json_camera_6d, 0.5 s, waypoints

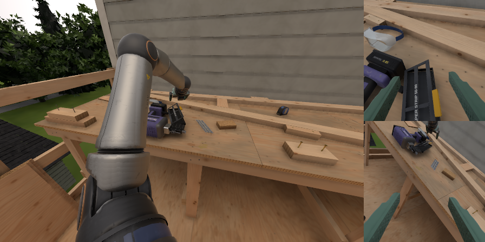R 333 118 119, -37 -5 93, 79 -55 28, 80. L -28 -142 772, -15 12 98, 98 -10 17, 80. Camera 428, 0 -87 -50
{"right": {"position": [0.333, 0.118, 0.119], "rotation": [-0.495, -0.836, -0.238, 0.787, -0.548, 0.285], "gripper": 0.080}, "left": {"position": [-0.028, -0.142, 0.772], "rotation": [-0.119, -0.988, 0.103, 0.981, -0.101, 0.167], "gripper": 0.080}}

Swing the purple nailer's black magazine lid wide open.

{"right": {"position": [0.333, 0.118, 0.119], "rotation": [-0.495, -0.835, -0.238, 0.787, -0.548, 0.285], "gripper": 0.080}, "left": {"position": [-0.036, -0.082, 0.797], "rotation": [-0.130, -0.986, 0.102, 0.977, -0.110, 0.185], "gripper": 0.080}}
